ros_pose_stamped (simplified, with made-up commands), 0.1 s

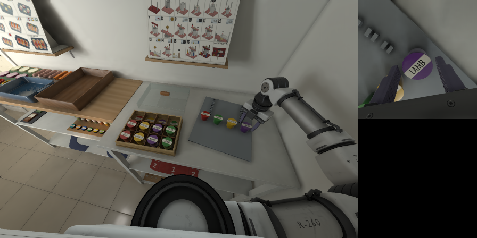R 645 -321 58, 0 -1 -100, -79 -61 0, 58. Base. Camera 248 5 535, 65 4 -76, 6 -100 0
pose: {position: {x: 0.6452, y: -0.3208, z: 0.0583}, orientation: {x: 0.897, y: -0.443, z: 0.001, w: 0.003}}
gripper: {position: 0.0583}
base: {forward: 0.0000, left: 0.0000, turn_left: 0.000}

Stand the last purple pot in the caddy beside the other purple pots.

pose: {position: {x: 0.6452, y: -0.3208, z: 0.0523}, orientation: {x: 0.897, y: -0.443, z: 0.002, w: 0.003}}
